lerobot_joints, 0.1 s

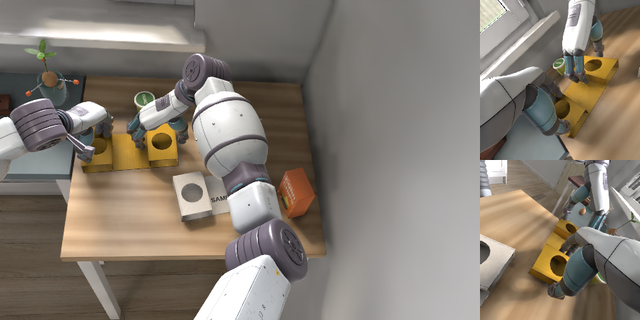R joints 54 13 -51 64 76 -85 -81, 671 38 34, 2 -3 -100, -44 90 -4, 84, tips 21 6 153, 30 110 154, 6 110 154. L joints 24 39 -37 114 17 -73 44, 589 178 58, 1 0 -100, -100 4 -1, 63, tips 21 -16 152, 30 -99 155, 6 -99 154. Torso joints 568. Base. Camera 74 -228 1051, 52 5 -86, 29 -95 12
{"right_j1.pos": 53.9, "right_j2.pos": 12.6, "right_j3.pos": -50.8, "right_j4.pos": 64.1, "right_j5.pos": 76.0, "right_j6.pos": -85.5, "right_j7.pos": -81.1, "right_grip.pos": 70, "right_thumb_x.pos": 21.5, "right_thumb_y.pos": 5.9, "right_thumb_z.pos": 153.1, "right_index_x.pos": 30.2, "right_index_y.pos": 110.0, "right_index_z.pos": 154.4, "right_middle_x.pos": 6.2, "right_middle_y.pos": 110.1, "right_middle_z.pos": 154.4, "left_j1.pos": 24.2, "left_j2.pos": 39.0, "left_j3.pos": -37.5, "left_j4.pos": 114.4, "left_j5.pos": 17.0, "left_j6.pos": -73.4, "left_j7.pos": 43.9, "left_grip.pos": 53, "left_thumb_x.pos": 21.3, "left_thumb_y.pos": -15.8, "left_thumb_z.pos": 152.5, "left_index_x.pos": 29.9, "left_index_y.pos": -99.4, "left_index_z.pos": 154.5, "left_middle_x.pos": 5.7, "left_middle_y.pos": -98.9, "left_middle_z.pos": 154.4, "t1.pos": 568.5, "forward.pos": 0.0, "left.pos": 0.0, "turn_left.pos": 0.0}

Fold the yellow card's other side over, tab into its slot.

{"right_j1.pos": 54.2, "right_j2.pos": 12.5, "right_j3.pos": -50.8, "right_j4.pos": 63.9, "right_j5.pos": 75.9, "right_j6.pos": -85.5, "right_j7.pos": -81.1, "right_grip.pos": 70, "right_thumb_x.pos": 21.8, "right_thumb_y.pos": 5.2, "right_thumb_z.pos": 153.1, "right_index_x.pos": 30.2, "right_index_y.pos": 110.3, "right_index_z.pos": 154.4, "right_middle_x.pos": 6.3, "right_middle_y.pos": 110.3, "right_middle_z.pos": 154.4, "left_j1.pos": 23.9, "left_j2.pos": 38.9, "left_j3.pos": -37.7, "left_j4.pos": 113.6, "left_j5.pos": 16.8, "left_j6.pos": -72.5, "left_j7.pos": 43.7, "left_grip.pos": 50, "left_thumb_x.pos": 20.3, "left_thumb_y.pos": -19.8, "left_thumb_z.pos": 153.4, "left_index_x.pos": 29.9, "left_index_y.pos": -98.9, "left_index_z.pos": 155.0, "left_middle_x.pos": 5.8, "left_middle_y.pos": -98.6, "left_middle_z.pos": 155.5, "t1.pos": 567.5, "forward.pos": 0.0, "left.pos": 0.0, "turn_left.pos": 0.0}
